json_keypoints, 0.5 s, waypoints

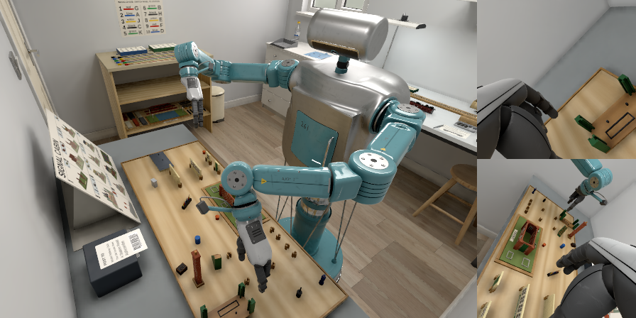R 484 -255 233, 0 0 -100, 34 94 0, 96, tips 15 -12 123, 21 106 124, 4 106 125. L 619 291 121, 0 0 -100, -5 -100 0, 47, tips 15 -4 124, 16 -89 126, 6 -43 75. Base. Camera 844 542 680, -46 -66 -59, -84 54 4
{"right": {"points": [484.3, -255.9, 352.6, 464.9, -310.1, 232.4, 503.9, -200.8, 232.9], "thumb": [15.0, -12.0, 123.1], "index": [21.2, 105.6, 124.2], "middle": [4.1, 106.3, 125.3]}, "left": {"points": [618.9, 291.6, 241.4, 617.2, 257.7, 121.5, 620.5, 325.0, 121.3], "thumb": [15.3, -3.9, 124.4], "index": [15.6, -89.4, 125.8], "middle": [6.1, -43.3, 74.7]}, "base": [0.0, 0.0, 0.000]}

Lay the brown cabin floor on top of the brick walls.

{"right": {"points": [484.1, -255.6, 352.9, 464.7, -309.8, 232.7, 503.6, -200.5, 233.1]}, "left": {"points": [624.2, 305.7, 233.5, 623.6, 271.6, 113.6, 624.7, 339.3, 113.5], "thumb": [15.3, -3.4, 124.5], "index": [15.6, -89.3, 125.8], "middle": [6.2, -43.2, 74.8]}, "base": [-0.3, -0.3, 0.000]}
